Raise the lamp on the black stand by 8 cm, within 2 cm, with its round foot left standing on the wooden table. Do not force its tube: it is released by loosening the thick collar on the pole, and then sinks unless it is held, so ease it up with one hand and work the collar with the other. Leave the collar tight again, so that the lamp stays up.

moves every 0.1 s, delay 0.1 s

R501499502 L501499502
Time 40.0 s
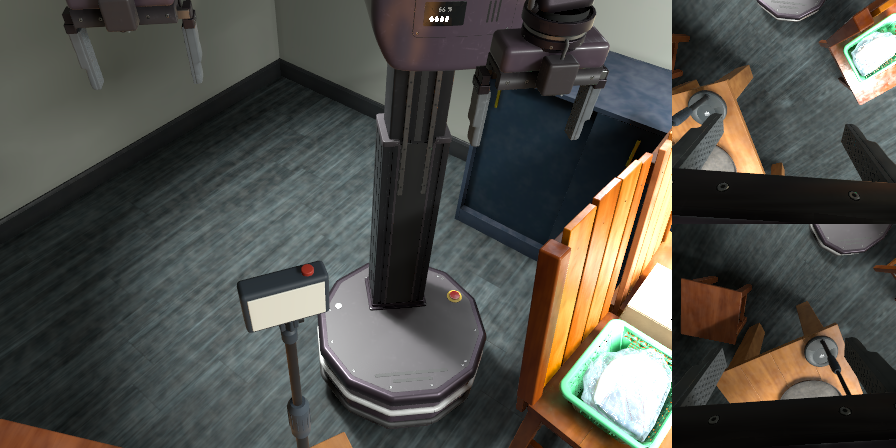C546 R441595400500600500600500510110e446525477 L555606386500600500600500509110e616534430

R501500502
R499502501
R497506500499501500500
R494511499498501499500e488510497
R491516498498501499500e483515497 L501500501
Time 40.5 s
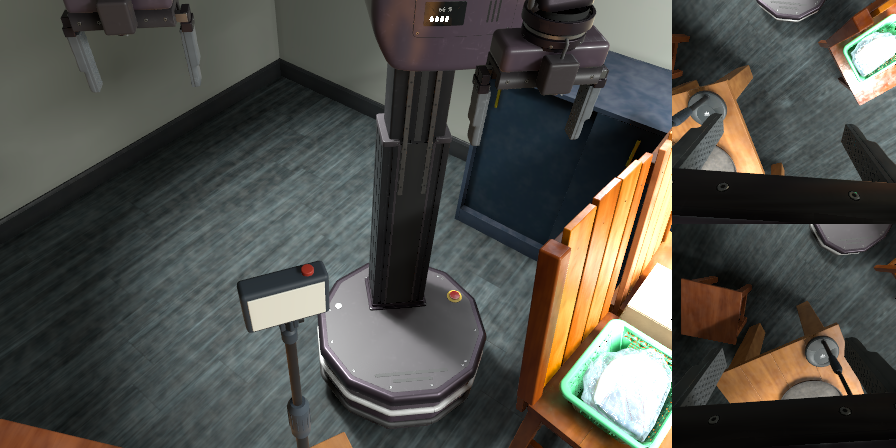C546 R441597400500600500600500509110e445526477 L555606386500600500600500509110e616534430

R489522497498502499500e480519496
R489527495497502499500e478523496
R490532494497502498500e476527495
R493536493497502498500e475532494
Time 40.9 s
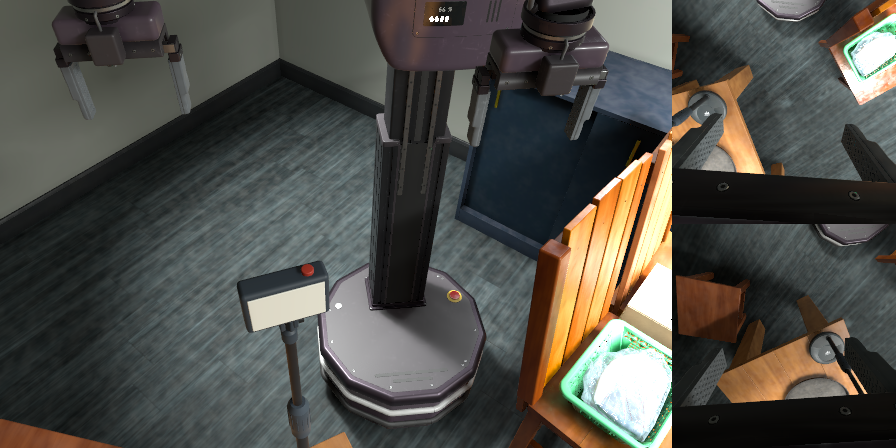C546 R436607398502600496600498507110e436535476 L555606386500600500600500509110e616534430

R497540491496502498500e476536492
R501544488496502498500e477540491
R506546487496502498500e479543488
R513547485496501498500e482546486
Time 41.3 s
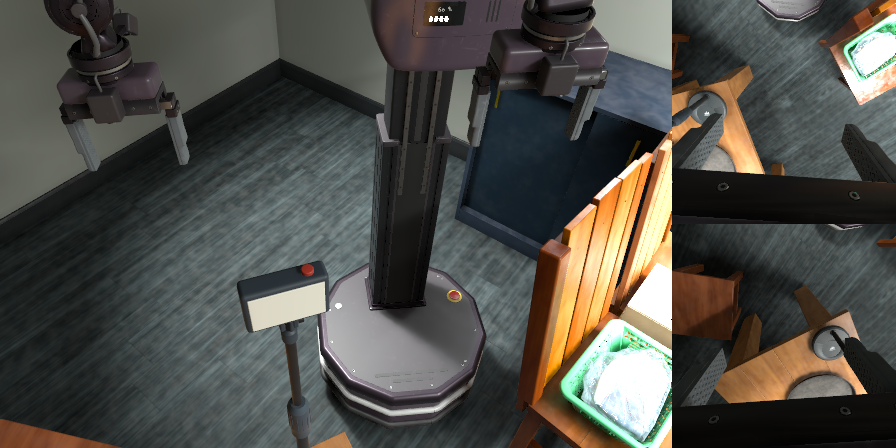C546 R433625393506599491600494504110e425551474 L555606386500600500600500509110e616534430

R519546484495500498500e486547484
R525545484495500498500e489550484
R531542483495500498500e493549482
R536538482495500498500
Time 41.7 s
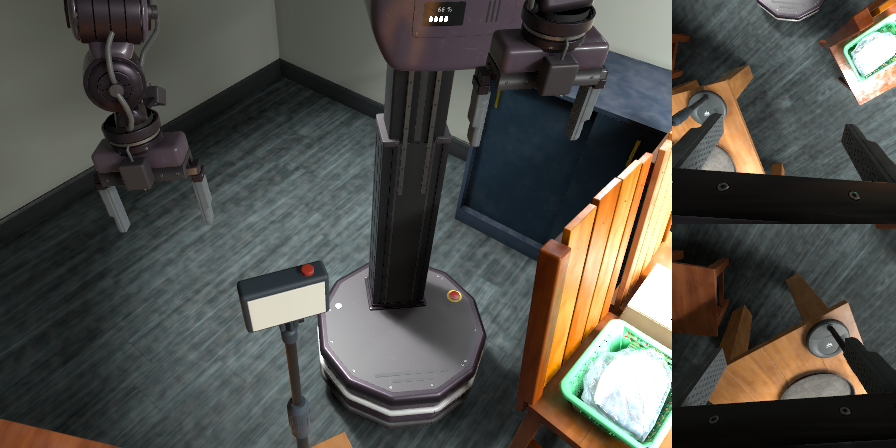C546 R441646385510598485600491503110e419571468 L555606386500600500600500509110e617534430

R538533483495499499500
R540529484495499499500
R541524485495499498500
R539519488496498498500e509533481
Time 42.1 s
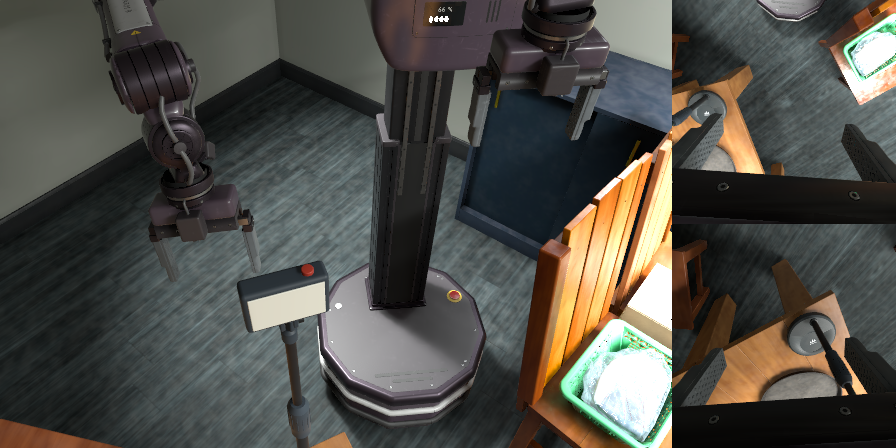C546 R457662377512597478599489505110e419590459 L555606386500600500600500509110e617534430

R536514490496498499500
R533510491496499499500
R527507494497499499500
R520504496497499499500
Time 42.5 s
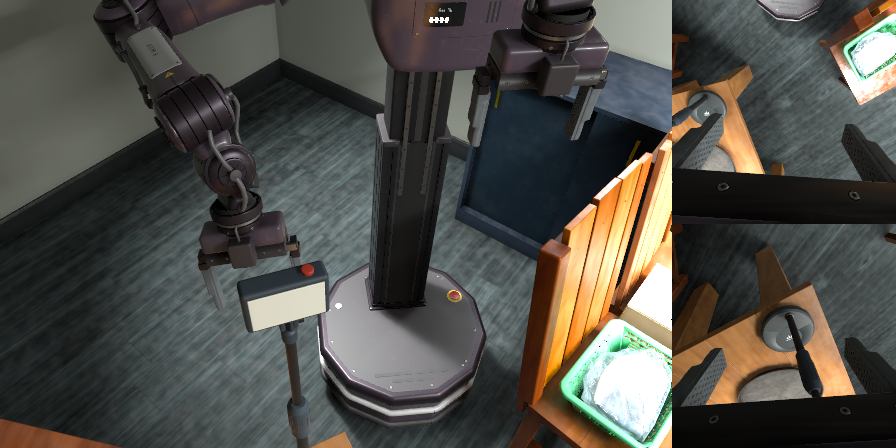C546 R473669371515595473599487508110e423603452 L555606386500600500600500509110e616534430

R513502497
R506501500
hold
hold
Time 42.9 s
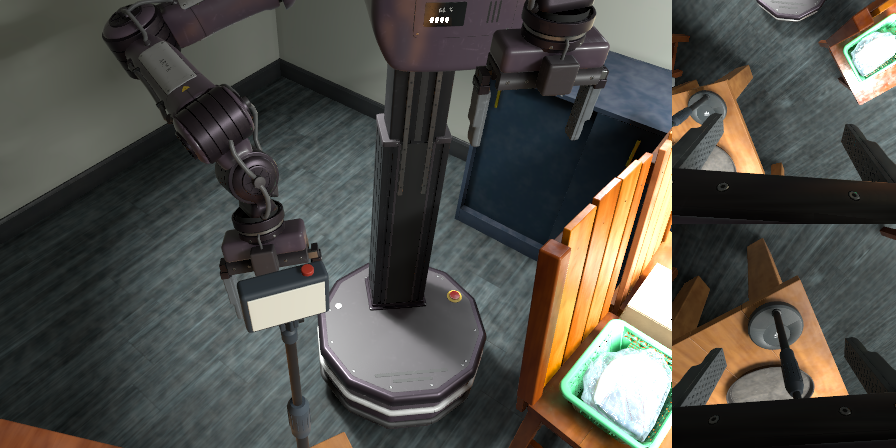C546 R479671370516594471599486509110e425607450 L555606386500600500600500509110e616534430

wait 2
R502498503
hold
R501498502
hold
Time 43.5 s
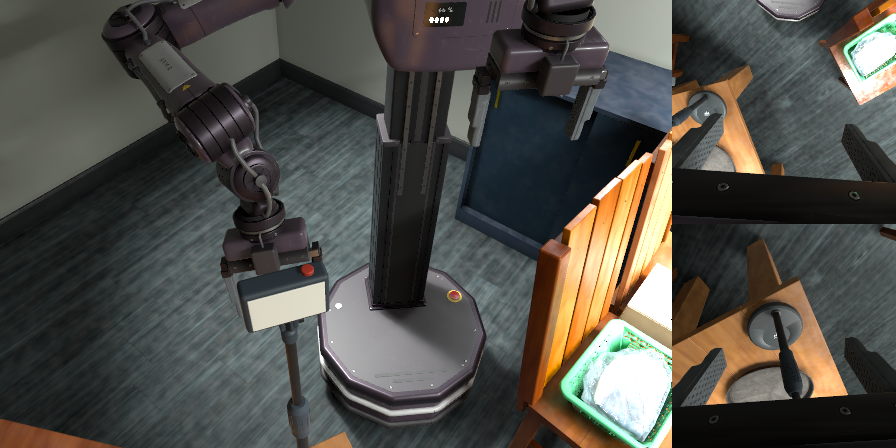C546 R479671370516594471599486509110e425607450 L555606386500600500600500509110e616534430

hold
R502500500498501500495 L497503498497502502494e499498501
R503502498495503501491 L491507494494505503487e500496503
R504503496492504502500 L486511490490508505500e500499501
R505504494491505503489 L481515486488510506481e503505496
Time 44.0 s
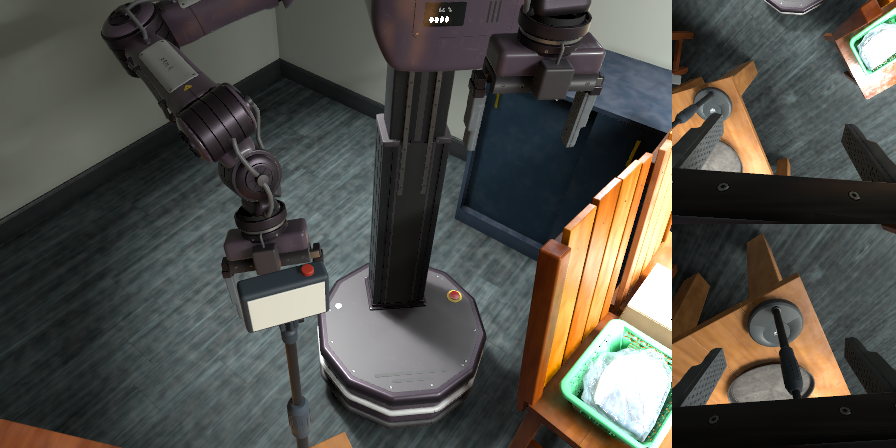C546 R480671369515593467599487508107e425606451 L553608384498600496600502506110e617533431

R506505493490505503500 L479516484487511507500e503509492
R506506493490505503496 L479516484487511507493
R505505493490505503500 L479515484487510507500
R505504493489505503495 L479514484486510507494
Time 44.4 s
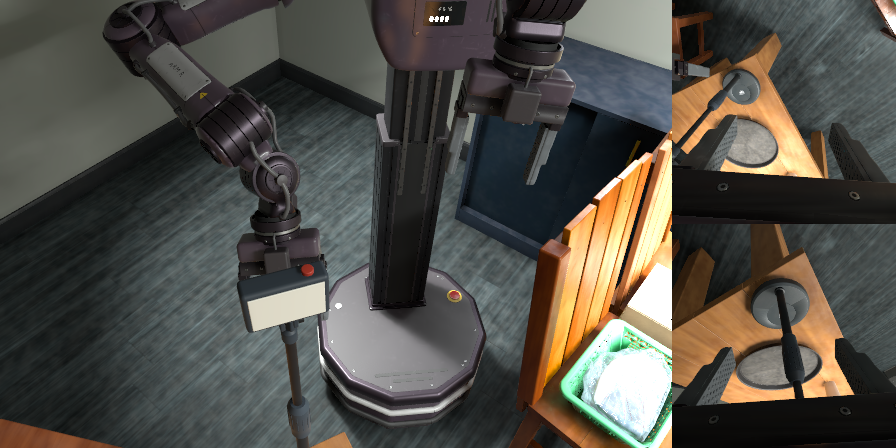C546 R482674365507587451600492501092e424608453 L543616376485596477598512486084e619537428

R506504494489505503500 L479515485486511507500
R506504494490505503496 L479515485487511507493
R506504494490505503500 L479515485487511507500e500513491
R505504494489505503495 L479514485486511507494
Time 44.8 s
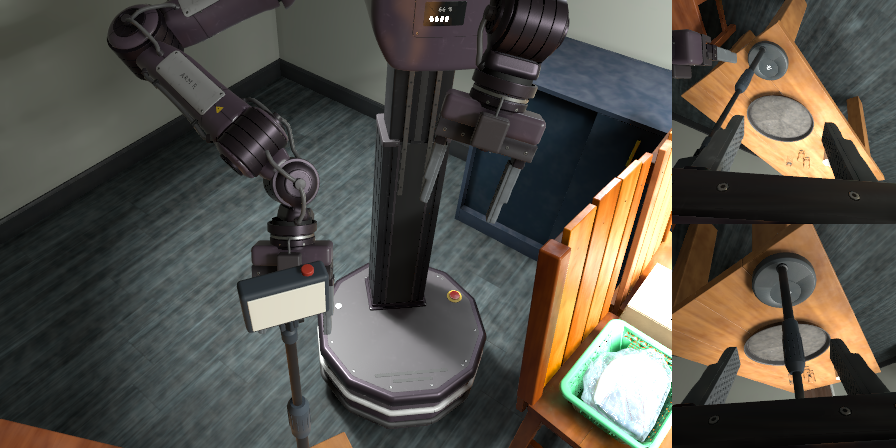C546 R484676362500580440600496495083e425610454 L534622369473589463594516470071e620542425

R505504494489505502500 L479514485486511507500
R506504494489505502497 L478514486487511507495
R506504494490505503500 L479514486487511506500
R505503494490505503500 L479514486486511506500e496520489
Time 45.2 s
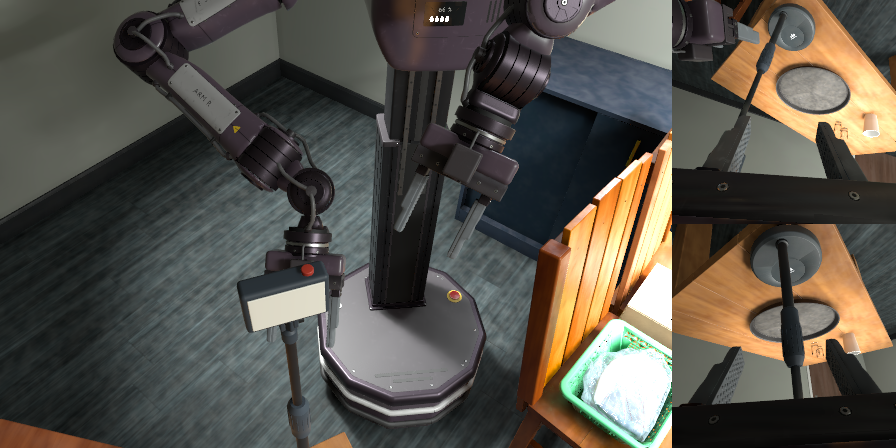C546 R486678359492569428599498487075e426614455 L524628362457577453586518452060e620548420

R505503494489506503500 L479514486486511507500e495520490
R504503494489506503500 L479514486487511507500e495523489
R505503494489505503500 L479514486487511507500e494525489
R505503494489505503500 L479514486486511507500e491527489
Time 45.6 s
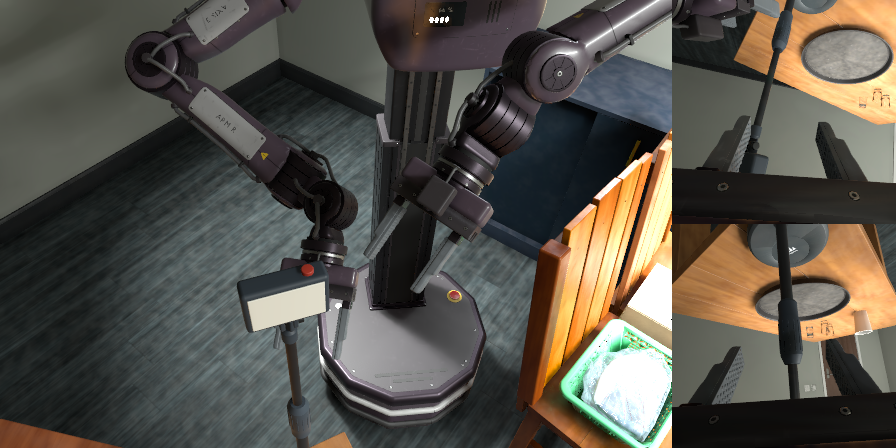C546 R488681356483558420598500479075e430620451 L514635355442562447575514435060e618557416

R505503494489506503500 L479514487486511507500e489529490
R505502494489506503500 L479513488487511507500
R505501496490505503500 L482511490488509506500e490533492
R504500497492504502500 L486508493490508505500e494532494
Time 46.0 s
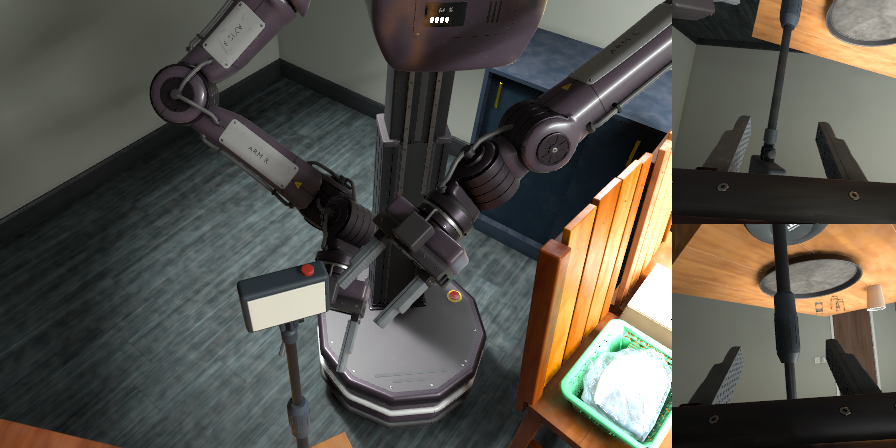C546 R490683353474544414596500471075e440628443 L504641349428545447562506422060e614569412

R503500499494503502500 L490507495493506504500e494527496
R502500500496502501500 L493505497495504503500
L497502499497502501500
R501499501499501500500
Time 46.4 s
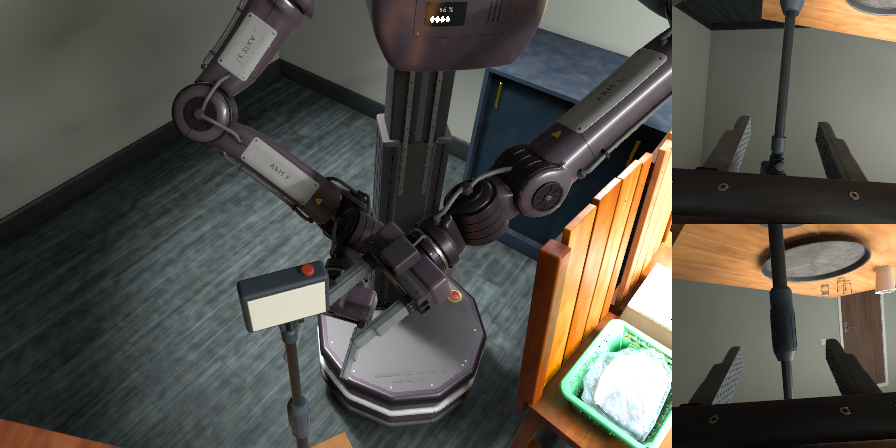C546 R491684352469535412594500467075e447633440 L499645346421535450554501416060e611579410

hold
hold
hold
hold
